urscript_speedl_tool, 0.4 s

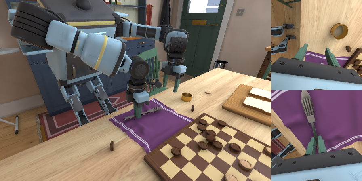R 5 365 463, 0 100 0, 40 0 -92, 11. L 174 321 626, -6 100 -5, 59 0 -81, 60. Base. Camera 388, 0 48 88, 100 1 0

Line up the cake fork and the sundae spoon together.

speedl(in_tool([0.007, 0.017, -0.001, 0.00, 0.00, -0.13]), a=5) # right
rq_move(237) # right
speedl(in_tool([0.000, 0.000, 0.000, 0.00, 0.00, 0.00]), a=5) # left
rq_move(116) # left
set_base([0.000, 0.000, 0.000])
